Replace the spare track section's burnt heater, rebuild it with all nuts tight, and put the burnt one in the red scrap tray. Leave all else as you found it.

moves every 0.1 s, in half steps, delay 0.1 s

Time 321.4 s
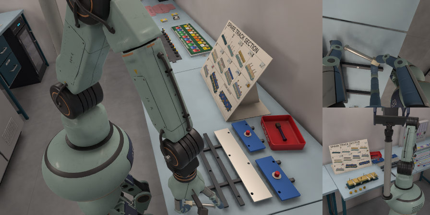C539 R499658335500600500400500508061t500410643i512501643m488501644e469520363

R493472566500438500500
R491474582500418500500
R491478591500404500500
R493482590502398499500
R495482585503396501500
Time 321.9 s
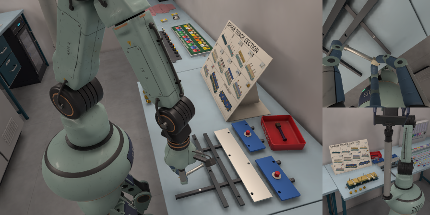C539 R497652357501600500424500434061t500410643i512501643m488501644e463513378

R495482580503396501500
R497484575503398501500
R499482574502396499500
R499482570502398499500
R500484567503396501500
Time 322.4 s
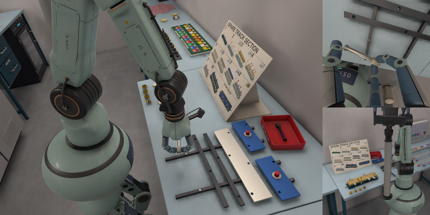C539 R495647377500600500514500401061t500410643i512501643m488501644e456509388

R500484567501396502500
R499484568500396500500
R498484566502396499500
R497486564503396501500
R495486565503396501500
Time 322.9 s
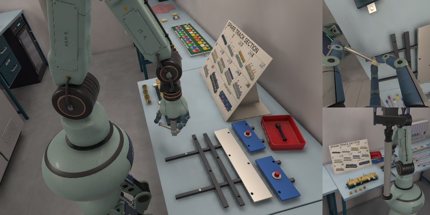C539 R495643396500600499591500458061t500410643i512501643m488501644e450507395

R493488564503396501500
R492490562501398502500
R490492563501398502500
R485494563503398501500
R484496565503396501500
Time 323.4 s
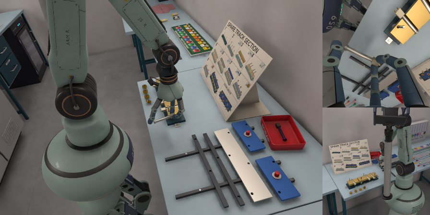C539 R492640413499600499584501553061t500410643i512501643m488501644e446506399

R484496564502396499500
R482496564502396499500
R481496567501396502500
R481498567501398502500
R479498568503398501500
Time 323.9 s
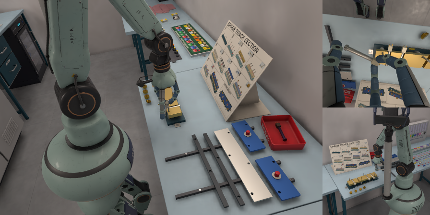C539 R486639431500600499501501600061t500410643i512501643m488501644e446506403

R478498570503396501500
R479498572500398500500
R477498579500396500500
R476498582503396501500
R474500587503396501500
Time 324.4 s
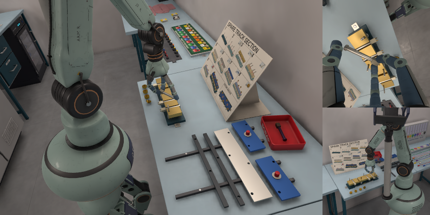C539 R480639452501600499416501555061t500410643i512501643m488501644e447508412

R475502589501400502500
R478504586501414502500
R481508573503434501500
R485514552502452499500
R492522532502468499500
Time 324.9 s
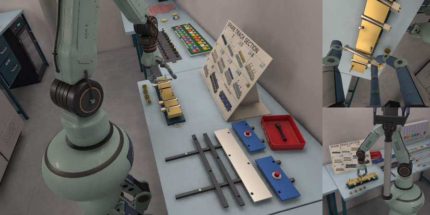C539 R474641473501600499401501485061t500410643i512501643m488501644e448512424

R496534517503484501500
R500542504
R501544497
R499538498
R499522498
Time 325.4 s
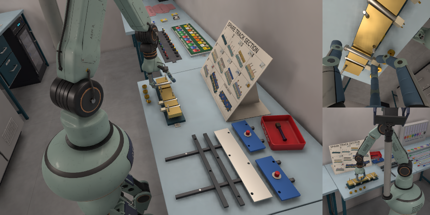C539 R473651475500600500403500478061t500410643i512501643m488501644e453517432

hold
R500500500
hold
hold
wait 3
R500502500499502498500t500497499i490499495m511499495
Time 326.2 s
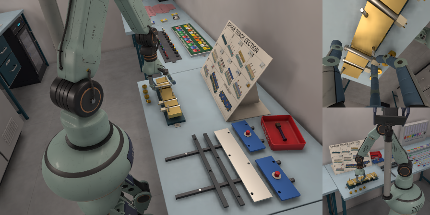C539 R473652475500600501402500478061t500410643i512501643m488501644e453517432

R498504501500504496500
R498506501500504496500t500499499
R500508500t500501500i489499495
R500508500
R500508500i491499496m509499496
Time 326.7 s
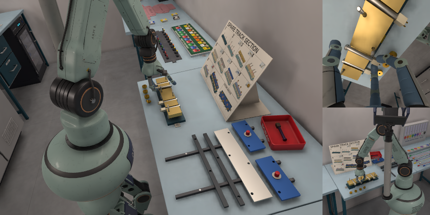C539 R473654475503600500402503480062t500408643i513501644m488501644e453518433

R500510500
R500510500
R500510500
R500508500
hold
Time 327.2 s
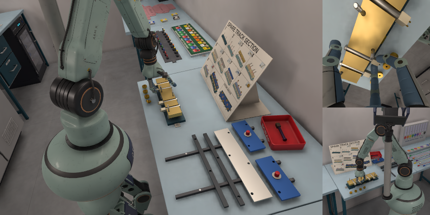C539 R473657475503600500402503480062t500408642i513501644m487501644e454519435

hold
R500500500
hold
hold
Rt500499500i504502500m496502500
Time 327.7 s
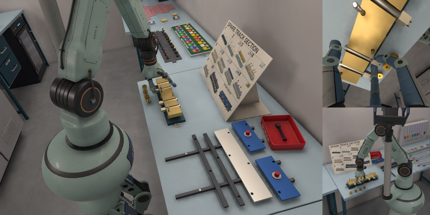C539 R473657475503600500402503480062t500408642i513501644m487501644e454519435

hold
hold
Rt500501500i503503499m497503499
Ri503505500m497505500
Ri505507502m495507502
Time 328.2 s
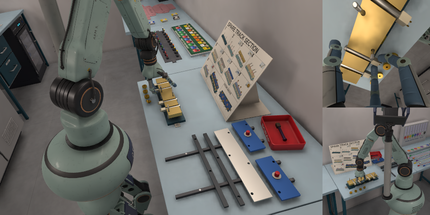C539 R473657475503600500402503480069t500408643i517505643m483505643e454519435

Rt500499500i502506503m497505503
Rm499503502
Ri500502502m500502502
Rt500501500
Rt500500499
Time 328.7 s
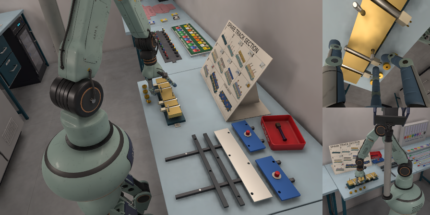C539 R473657475503600500402503480076t500407643i520511646m480511647e454519435

Rt500501500
R500498500t500501501
R500480500t500501501
R500458500
R500446500500502500500t500501500
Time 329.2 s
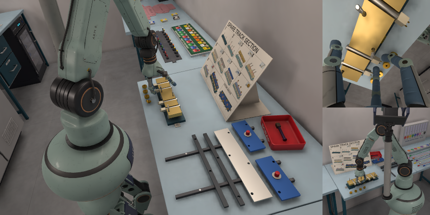C539 R473652475503600500402503480076t500409643i520511647m480511647e452517432

R502446495500504500500
R508452483500508500500
R517460469500514500500
R530472448500522500500
R537480430501530502500
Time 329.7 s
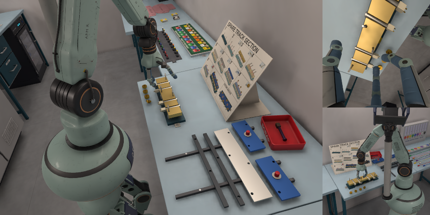C539 R477640468503600501400503491075t500409643i520511647m480511647e448511420

R545488416501540502500
R550496407500546500500
R551502406498550501500
R552504408498552501500
R554504407498556501500
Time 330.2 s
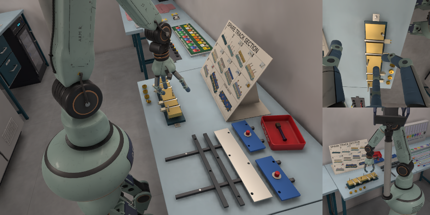C539 R490639444501600501406501535075t500409643i520511647m480511647e450508409

R556504407498560501500
R558508406498562501500
R558510408497562499500
R559512409497562499500
R557514410498562501500
